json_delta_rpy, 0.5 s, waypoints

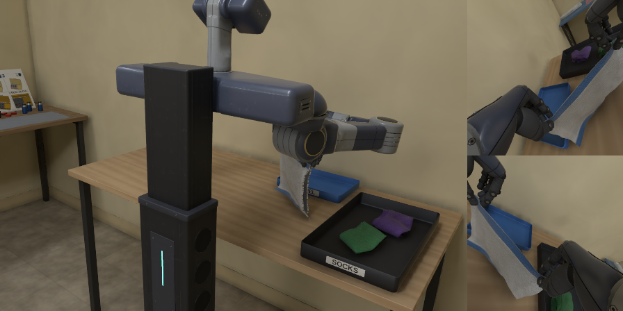R 433 -77 206, 13 -5 -99, 91 -38 14, 2, tips 13 30 124, 20 46 124, 4 48 125, -12 47 122, -28 49 110. L 579 94 207, 7 -11 -99, -51 85 -13, 1, tips 16 -31 124, 22 -47 124, 3 -47 125, -13 -47 122, -28 -49 109. Base. Camera -788 -641 661, 77 55 -32, 59 -81 3

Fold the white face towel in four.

{"right": {"position": {"x": -54.6, "y": 52.2, "z": -65.8}, "rotation": {"roll": 0.0, "pitch": 0.4, "yaw": -0.1}, "grip": 0.01, "thumb": {"thumb_x": 3.2, "thumb_y": 17.2, "thumb_z": -5.5}, "index": {"index_x": 0.3, "index_y": -8.1, "index_z": -3.3}, "middle": {"middle_x": 0.7, "middle_y": -5.0, "middle_z": -2.2}, "ring": {"ring_x": 0.0, "ring_y": 0.7, "ring_z": 0.0}, "little": {"little_x": 0.1, "little_y": 0.0, "little_z": 0.0}}, "left": {"position": {"x": -46.7, "y": 46.0, "z": -66.4}, "rotation": {"roll": 0.4, "pitch": -0.1, "yaw": -0.2}, "grip": 0.00, "thumb": {"thumb_x": 0.1, "thumb_y": -16.7, "thumb_z": -5.2}, "index": {"index_x": -1.7, "index_y": 8.7, "index_z": -4.0}, "middle": {"middle_x": 1.0, "middle_y": 3.8, "middle_z": -2.0}, "ring": {"ring_x": 0.0, "ring_y": -0.7, "ring_z": 0.0}, "little": {"little_x": 0.0, "little_y": -0.7, "little_z": 0.0}}, "base": {"forward": 0.1, "left": -0.5, "turn_left": 0.0}}
